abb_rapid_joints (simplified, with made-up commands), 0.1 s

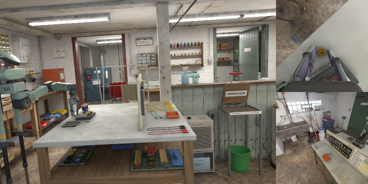R joints -73 106 85 116 73 88 2, 644 100 885, 0 0 -100, 71 70 0, 36. Torso joints 616. Base. Camera 1144 -1888 1316, 5 99 -13, 100 -6 -6
MoveAbsJ [-73.5,105.7,84.7,116.2,73.5,87.7,2.4], v10, fine, tool0;
g_MoveTo 36.2;
Set_torso [615.7];
Set_base [0.0,0.0,0.0];

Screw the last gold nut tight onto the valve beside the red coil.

g_MoveTo 19.2;
